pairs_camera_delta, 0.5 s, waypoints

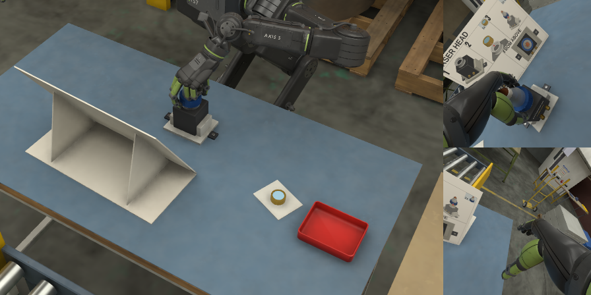R -510 -406 1556, -2 68 73, -70 51 -49, 96, tips 15 -12 123, 21 106 124, 4 106 125, -13 107 122, -28 104 102. L -80 -135 1613, -2 68 73, 86 -36 36, 63, tips 15 -8 124, 24 -86 125, 6 -86 125, -10 -40 66, -22 -39 60. Base. Camera 2069, 2 -68 -73

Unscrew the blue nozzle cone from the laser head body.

R: position x=-1 y=+1 z=+0 | L: position x=-3 y=+0 z=+0 rotation rx=-0.7 ry=+34.4 rz=+37.3 grip=+1 thumb thumb_x=+0 thumb_y=+0 thumb_z=+0 index index_x=+0 index_y=+0 index_z=+0 middle middle_x=+0 middle_y=+0 middle_z=+0 ring ring_x=+0 ring_y=+0 ring_z=+1 little little_x=+1 little_y=+0 little_z=+0 | base forward=+0 left=+0 turn_left=+0.0
